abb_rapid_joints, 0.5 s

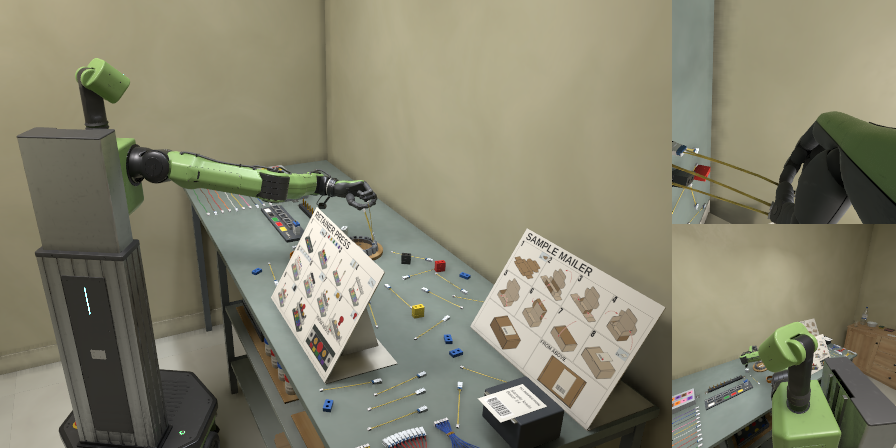R joints -15 81 80 -94 39, 262 -786 162, -75 -60 -28, 54 -80 25, 0, tips 18 38 106, 19 51 107, 7 43 71, -10 40 63. Torso joints 604. Base. Camera -1563 -916 913, 91 12 -41, 13 -99 -1
MoveAbsJ [-15.2,81.3,79.5,-93.5,38.5], vmax, fine, tool0;
g_MoveTo 0.0;
Set_thumb [17.7,38.1,105.5];
Set_index [19.4,50.7,107.4];
Set_middle [6.5,43.4,70.8];
Set_ring [-10.1,40.2,63.3];
Set_torso [603.9];
Set_base [0.0,0.0,0.0];

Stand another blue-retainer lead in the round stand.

MoveAbsJ [-17.2,81.9,79.7,-93.1,39.2], vmax, fine, tool0;
Set_thumb [17.9,39.0,105.1];
Set_index [19.6,49.6,106.8];
Set_middle [6.5,43.3,71.0];
Set_ring [-10.1,40.2,63.8];
